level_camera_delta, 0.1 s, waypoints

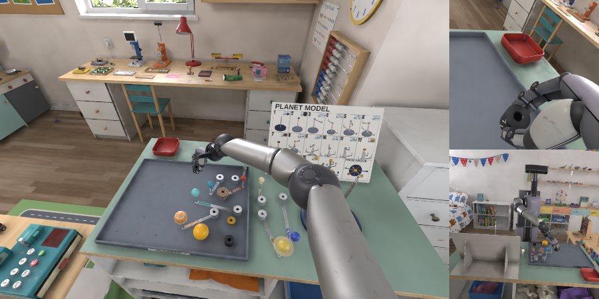R -106 545 522, -35 92 -16, -39 1 92, 22, tips 12 21 104, 20 56 105, 5 56 105, -9 37 47. Base. Head -8 41. Camera 1439, 0 66 75, 100 0 0

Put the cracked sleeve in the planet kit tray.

R486567505501500500486t502520494i498488496m500492497r500499500 B501500500
